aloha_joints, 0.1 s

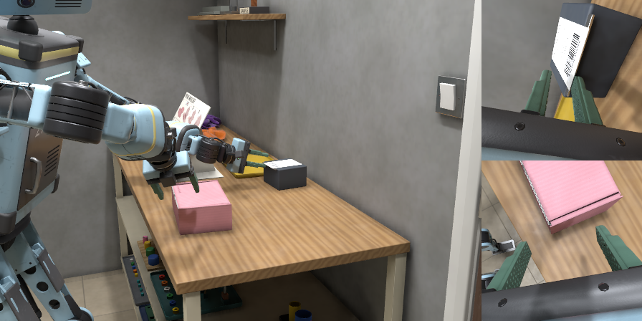R joints 107 37 -112 117 74 -35 -7, 423 -34 142, 16 57 -81, 98 -1 19, 84. L joints 56 47 -61 79 -23 -50 7, 654 444 90, 88 39 -27, -25 -11 -96, 28. Torso joints 482. Base. Camera 609 -1305 572, -2 96 -27, 100 1 -2
[0.971, 0.818, -1.059, 1.387, -0.393, -0.870, 0.128, 0.25, 1.866, 0.649, -1.958, 2.035, 1.285, -0.606, -0.130, 0.76, 0.482, 0.000, 0.000, 0.000]

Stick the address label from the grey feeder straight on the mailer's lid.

[0.971, 0.822, -1.058, 1.396, -0.389, -0.873, 0.124, 0.25, 1.866, 0.649, -1.958, 2.036, 1.285, -0.606, -0.130, 0.76, 0.482, 0.000, 0.000, 0.000]
